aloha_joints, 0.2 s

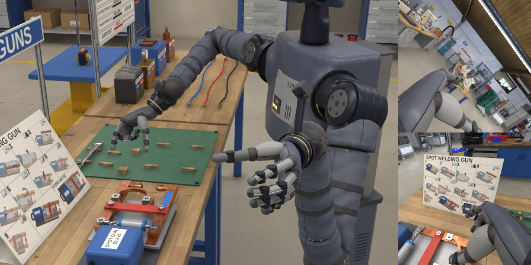R joints 14 86 -37 132 25 -40 115, 472 -289 189, 31 54 -79, 87 -49 0, 57, tips 15 -3 125, 15 96 126, 7 43 74, -10 40 66, -22 39 60. L joints 20 21 31 141 -6 -74 94, 462 489 501, 100 7 4, 8 -99 -11, 96, tips 15 12 123, 21 -106 124, 4 -106 125, -13 -107 122, -28 -104 102. Torso joints 774. Base. Camera 737 1124 872, -30 -86 -41, -95 33 -1
[0.357, 0.369, 0.533, 2.454, -0.104, -1.298, 1.640, 1.00, 0.015, 0.012, 0.123, 0.021, -0.106, 0.124, 0.004, -0.106, 0.125, -0.013, -0.107, 0.122, -0.028, -0.104, 0.102, 0.244, 1.498, -0.654, 2.296, 0.442, -0.696, 2.006, 0.60, 0.015, -0.003, 0.125, 0.015, 0.096, 0.126, 0.007, 0.043, 0.074, -0.010, 0.040, 0.066, -0.022, 0.039, 0.060, 0.774, 0.000, 0.000, 0.000]

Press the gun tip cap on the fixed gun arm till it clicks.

done
